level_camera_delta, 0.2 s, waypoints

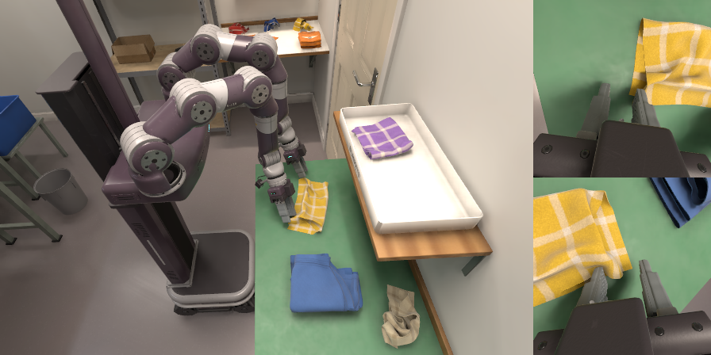R 19 853 604, 26 81 -53, -42 -40 -82, 42. L 86 861 823, 36 90 -26, -29 -16 -94, 30. Base. Camera 1653, -5 73 68, 100 7 0

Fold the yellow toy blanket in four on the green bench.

R497491500502497499500 L500493501500500500503 B500500500
